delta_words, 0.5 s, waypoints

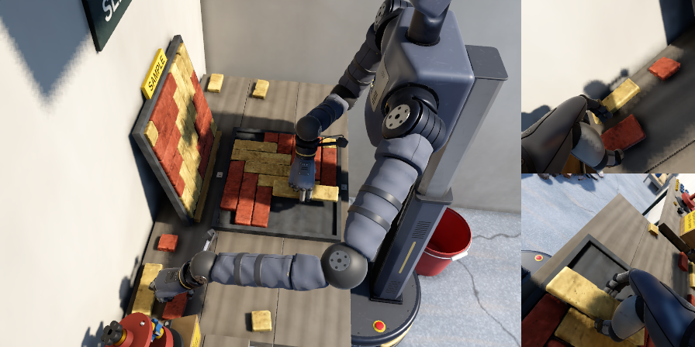R 163 1118 921, 3 96 27, -12 28 -95, 43, tips 15 18 124, 24 76 126, 6 76 126, -10 43 56, -22 42 51. L -200 1123 568, 2 100 0, 98 -2 -19, 56, tips 15 -11 125, 23 -82 126, 7 -82 126, -10 -40 66, -22 -39 59. Base. Camera 1176, 2 75 66, 100 -2 0

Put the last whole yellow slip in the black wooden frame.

R right 1 up 2 near 4 tipaway 0 close 14t504541486i498478495m499479493r500500500l500500500 L left 4 up 1 near 5 tipaway 0 open 1t500500500i500500500m500500500r500500500l500500500 B500500500
